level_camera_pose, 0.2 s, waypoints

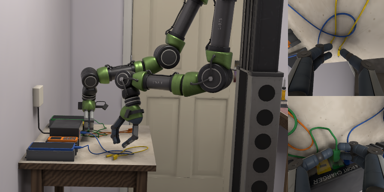R -223 494 1853, 4 92 -40, 15 -40 -90, 11, tips 0 -15 129, 12 12 130, -12 15 130. L -73 466 1630, -34 94 -1, 83 29 -48, 17, tips 0 18 146, 12 -16 146, -12 -16 147. Base. Camera 1347, 1 17 98, 100 -3 0
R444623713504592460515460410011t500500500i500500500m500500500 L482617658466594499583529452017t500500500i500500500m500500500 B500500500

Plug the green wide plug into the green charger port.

R443623713504592461515460409000t500503498i500499500m500495498 L482617658466594499583529452016
